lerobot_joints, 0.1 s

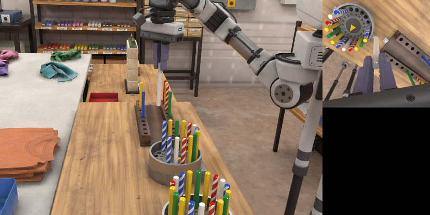R joints 33 120 -67 96 -57 107 5, 636 176 306, 0 -1 -100, 93 -36 1, 10. Torso joints 576. Base. Camera 463 1104 555, 16 -91 -37, -98 -19 4
{"j1.pos": 33.0, "j2.pos": 120.0, "j3.pos": -67.0, "j4.pos": 95.8, "j5.pos": -56.7, "j6.pos": 107.3, "j7.pos": 5.2, "grip.pos": 9, "t1.pos": 576.0, "forward.pos": 0.0, "left.pos": 0.0, "turn_left.pos": 0.0}

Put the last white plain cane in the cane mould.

{"j1.pos": 29.3, "j2.pos": 117.6, "j3.pos": -68.2, "j4.pos": 98.8, "j5.pos": -58.7, "j6.pos": 105.1, "j7.pos": 10.3, "grip.pos": 0, "t1.pos": 576.4, "forward.pos": 0.1, "left.pos": -0.1, "turn_left.pos": 0.0}
